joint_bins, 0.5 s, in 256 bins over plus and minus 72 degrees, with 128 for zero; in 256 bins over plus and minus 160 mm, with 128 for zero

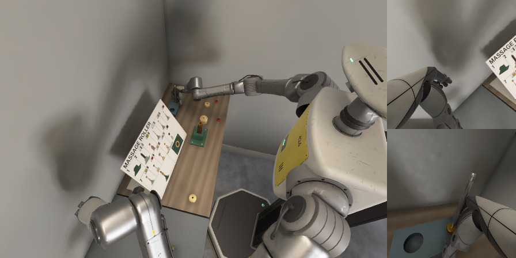R joints 34 42 -46 63 31 -35 73, 769 -412 28, 18 31 -93, 87 -50 0, 24, tips 15 23 122, 17 79 123, 6 47 81, -11 44 71. L joints 23 53 -2 126 47 -97 36, 581 398 340, 0 0 -100, -100 0 0, 104, tips 9 10 133, 25 -112 135, 7 -113 135, -11 -113 131. Torso joints 842. Base. Camera 304 431 982, 21 -56 -80, -92 -40 4

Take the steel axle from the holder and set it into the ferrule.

128 128 128 128 128 128 128 40 129 131 128 129 123 128 128 128 128 128 128 128 128 128 128 128 128 128 128 255 128 128 128 128 128 128 128 128 128 128 128 128 128 128 128 128
